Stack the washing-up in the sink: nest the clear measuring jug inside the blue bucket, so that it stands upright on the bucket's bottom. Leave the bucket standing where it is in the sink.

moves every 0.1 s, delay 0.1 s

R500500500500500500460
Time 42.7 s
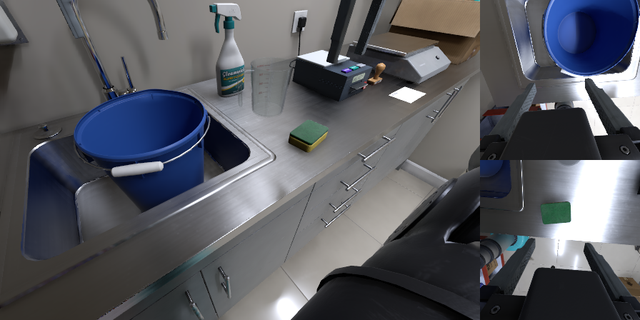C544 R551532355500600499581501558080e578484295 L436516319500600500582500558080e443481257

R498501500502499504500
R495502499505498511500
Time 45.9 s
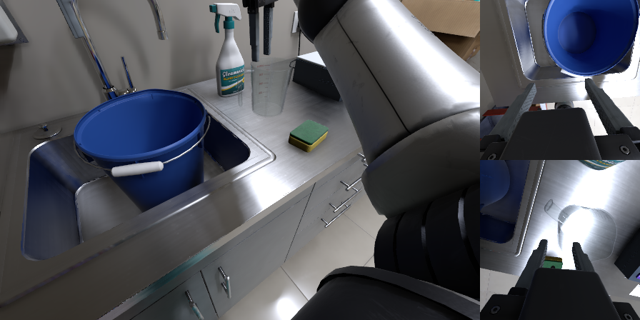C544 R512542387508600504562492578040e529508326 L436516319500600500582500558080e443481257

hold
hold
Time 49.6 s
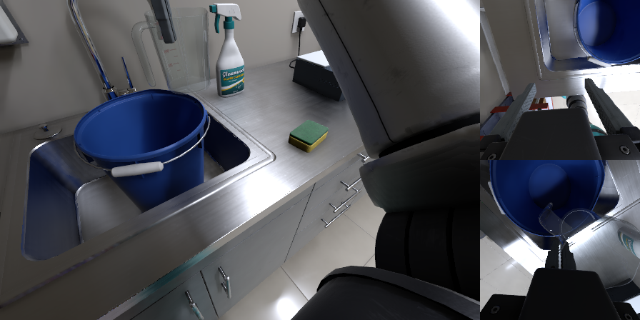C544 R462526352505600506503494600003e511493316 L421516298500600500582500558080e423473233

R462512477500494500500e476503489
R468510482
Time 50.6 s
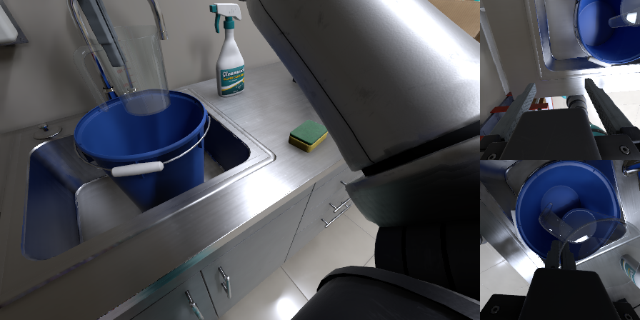C544 R446532342504600506495494600003e503495313 L421516298500600500582500558080e423473233

R498544497
R499552498500500501500e515520517
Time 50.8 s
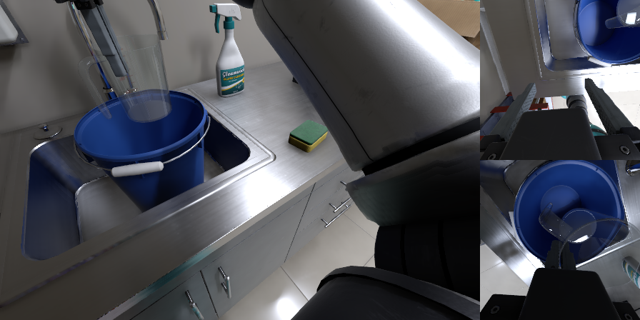C544 R446540341505600507495494600003e505499317 L421516298500600500582500558080e423473233

R499555500e512521514
R499555500e508523512
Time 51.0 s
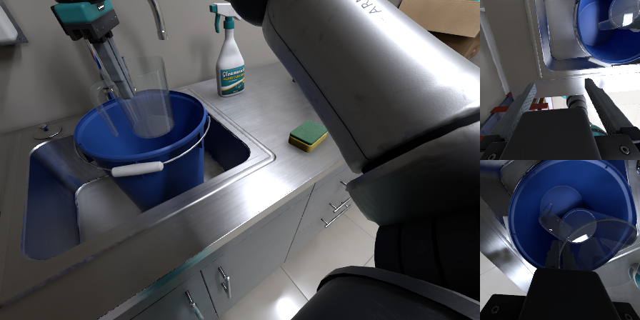C544 R446552341504600506495494600003e508504320 L421516298500600500582500558080e423473233

R499555500e505524510
R500555501e503523508
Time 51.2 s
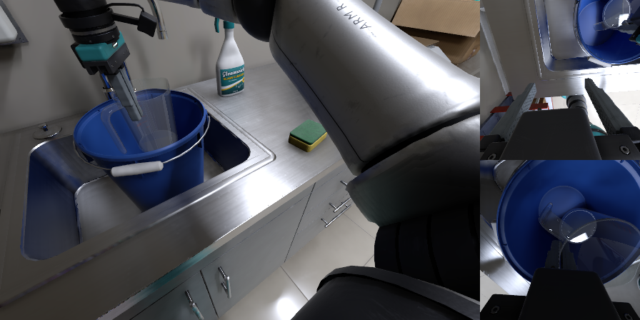C544 R445564341504600506496494600003e509509322 L421516298500600500582500558080e423473233

R501552501
R500548501
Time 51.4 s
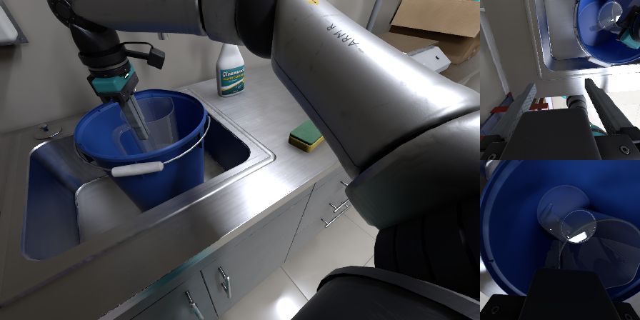C544 R445576341504600506496494600003e510514324 L421516298500600500582500558080e423473233

R499541500
R500536500
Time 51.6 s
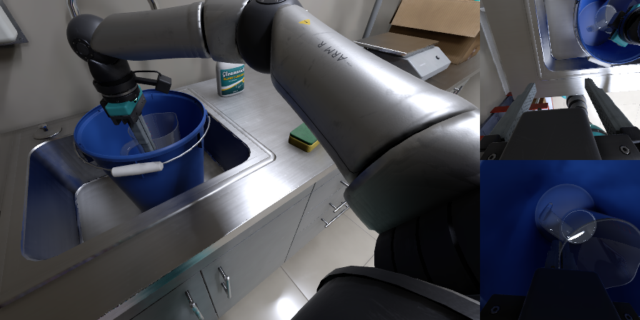C544 R445586341504600506496494600003e509519324 L421516298500600500582500558080e423473233

R500529500
R500524501
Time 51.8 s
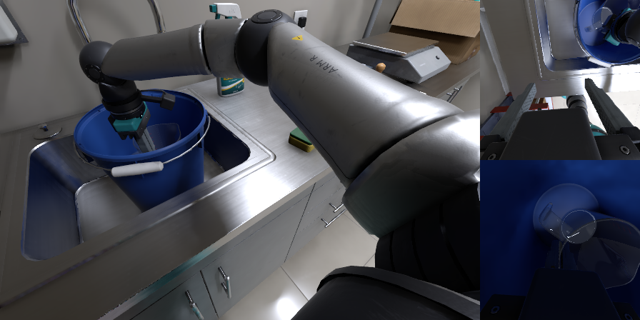C544 R445593341504600506496494600003e509523325 L421516298500600500582500558080e423473233

R499517501
R500511500
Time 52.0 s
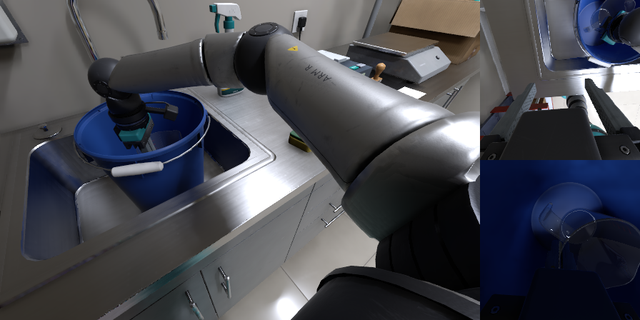C544 R445598341504600506496494600003e508525325 L421516298500600500582500558080e423473233

R500505499
hold
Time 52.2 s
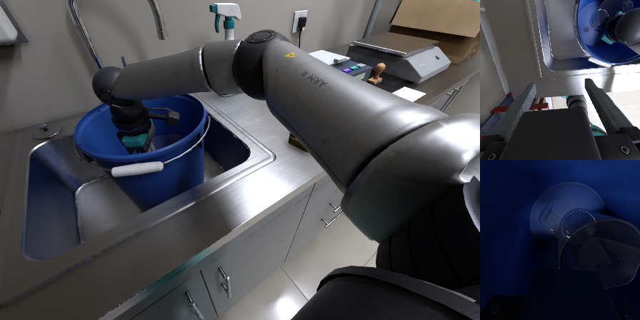C544 R445600341504600506496494600003e508526325 L421516298500600500582500558080e423473233

hold
R500502500
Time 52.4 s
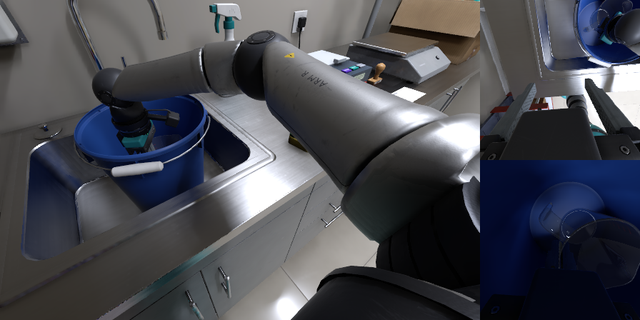C544 R445600341504600507496493600003e508526325 L421516298500600500582500558080e423473233

hold
R500500500
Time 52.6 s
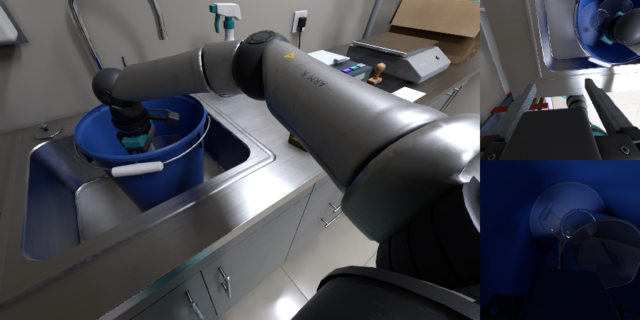C544 R445600341504600506496494600003e508526325 L421516298500600500582500558080e423473233

hold
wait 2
R500500500500500500515
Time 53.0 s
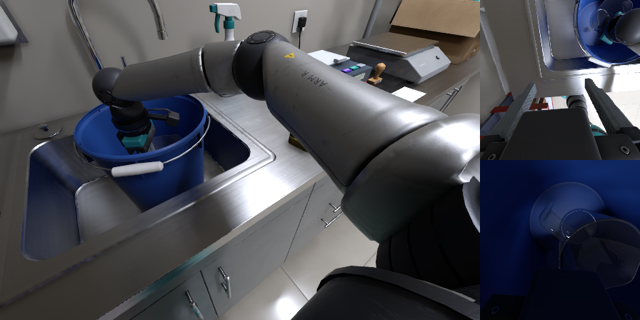C544 R445600341504600506496494600003e508526325 L421516298500600500582500558080e423473233

hold
hold
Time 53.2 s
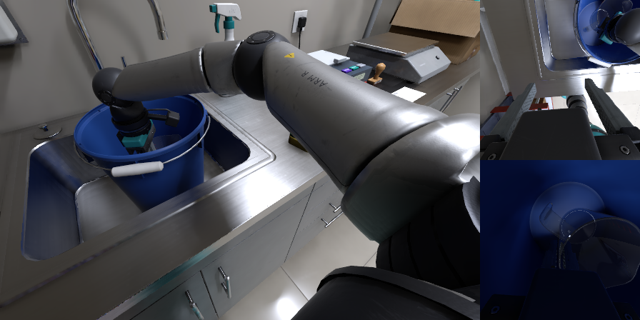C544 R445600341504600506496494600018e508526325 L421516298500600500582500558080e423473233

hold
R500500500500500500512
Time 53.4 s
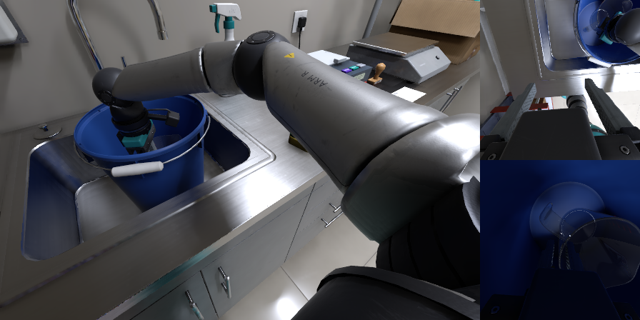C544 R445600341504600506496494600018e508526325 L421516298500600500582500558080e423473233

R500493500
R500483499
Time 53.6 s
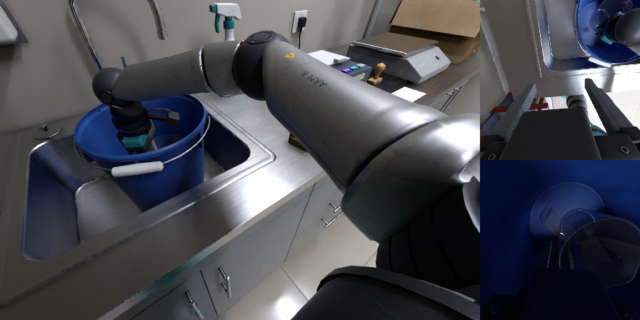C544 R445599341504600506496494600030e508525325 L421516298500600500582500558080e423473233

R500469499
R500457500500500500540
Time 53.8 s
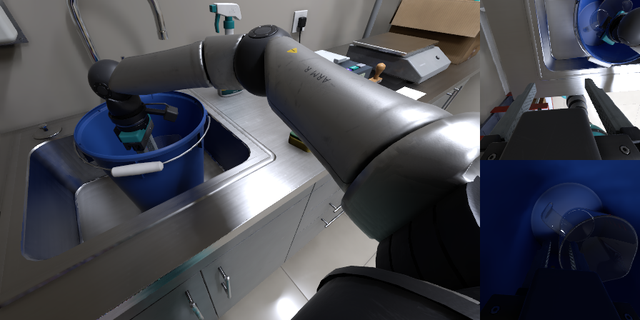C544 R445593341503600506496494600030e509522325 L421516298500600500582500558080e423473233

R500451501500500500540
R501450500500500500540e500473496
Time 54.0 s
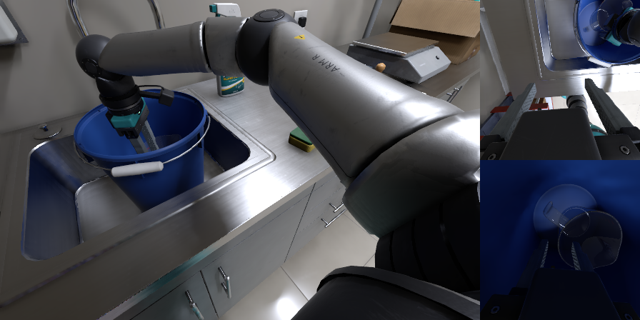C544 R445582341503600507496494600048e510518324 L421516298500600500582500558080e423473233

R500449500500500500532
R500449500
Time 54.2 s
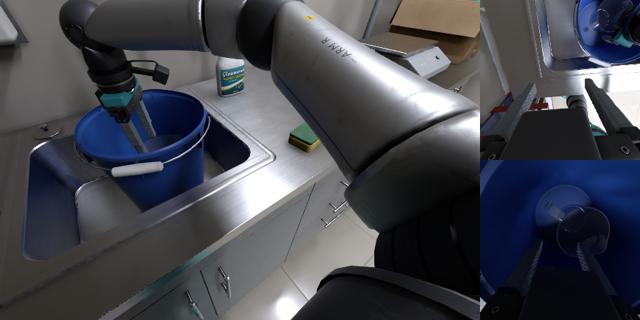C544 R445571341503600507496493600066e510512323 L421516298500600500582500558080e423473233

R502450498
R505451495
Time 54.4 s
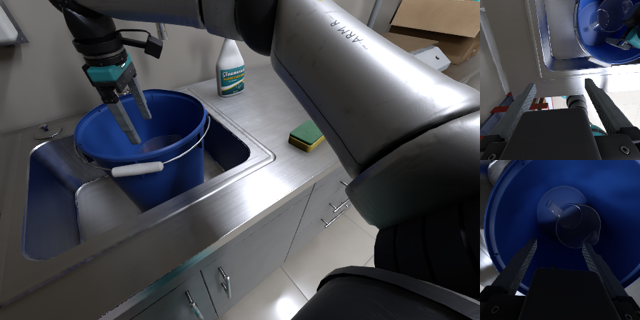C544 R446560341503600507496494600080e509507322 L421516298500600500582500558080e423473233

R511456488
R519464481e518479498
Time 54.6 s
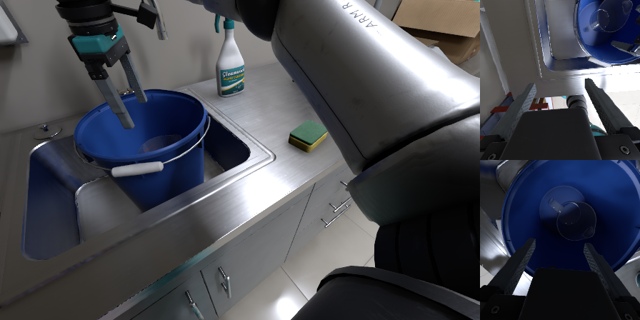C544 R448550339503600507495493600080e511503321 L421516298500600500582500558080e423473233

R523474479e523483500
R521482481e521487500
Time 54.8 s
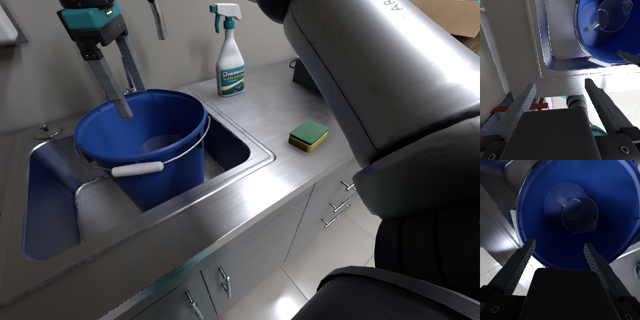C544 R452544334503600507495493600080e516499321 L420516298500600500582500558080e423473233

R514491487e513494501
R506496495
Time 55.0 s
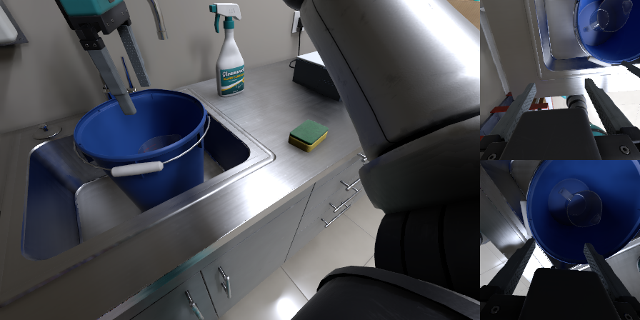C544 R456541331503600507495493600080e520497321 L421516298500600500582500558080e423473233

hold
hold
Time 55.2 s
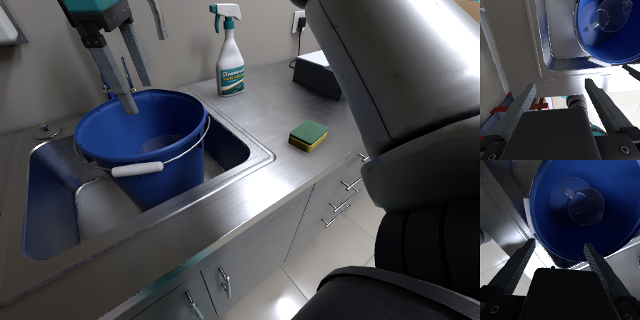C544 R456541331503600507495493600080e520497321 L421516298500600500582500558080e423473233

hold
hold
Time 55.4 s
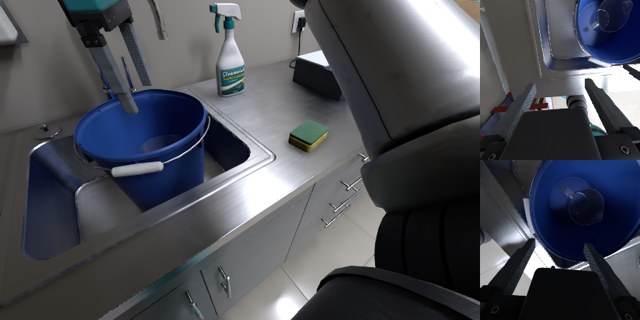C544 R456541331503600507495493600080e520497321 L421516298500600500582500558080e423473233

hold
hold
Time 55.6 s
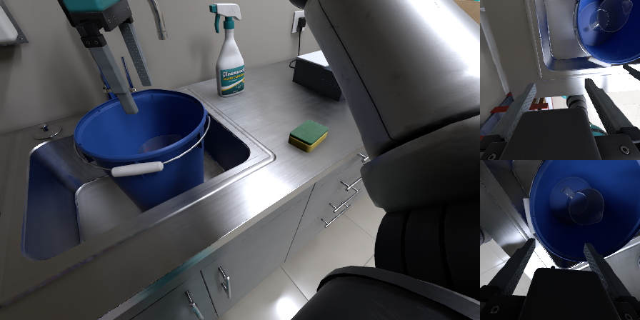C544 R456541331503600507495493600080e520497321 L421516298500600500582500558080e423473233

hold
hold
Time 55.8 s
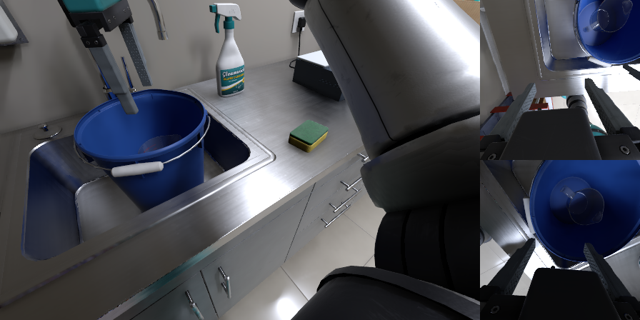C544 R456541331504600507495493600080e520497321 L421516298500600500582500558080e423473233

hold
hold
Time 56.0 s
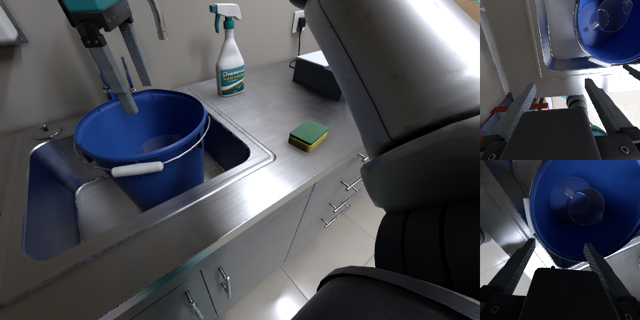C544 R456541331504600507495493600080e520497321 L421516298500600500582500558080e423473233

done
